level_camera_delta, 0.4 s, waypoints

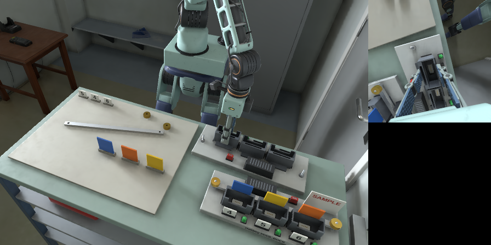R 182 672 642, 0 100 0, 40 1 92, 43. Base. Camera 1616, 3 70 72, 100 -5 0

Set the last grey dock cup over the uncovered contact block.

R500510500500500500491 B500500500
